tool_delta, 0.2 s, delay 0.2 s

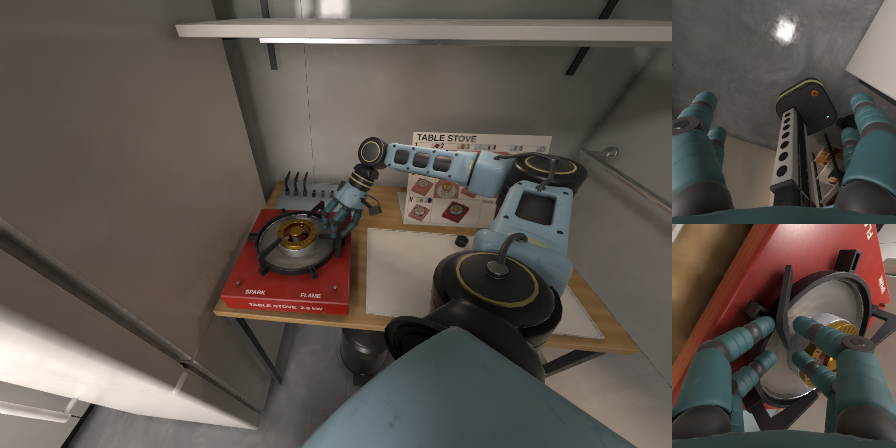R -4 436 438, -44 85 -29, -67 -53 -52, 15, tips 19 -15 131, 19 16 131, -19 16 131, -19 -16 131. L -388 267 -349, -1 100 -8, -24 8 97, 112, tips 19 66 131, 19 -66 131, -19 -66 131, -19 66 131. Base. Head -47 43. Camera 1400, 0 69 73, 100 0 0

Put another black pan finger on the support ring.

R500500501500500500488t500507500i500494500m500495500r500506500 L500500500 B500500500
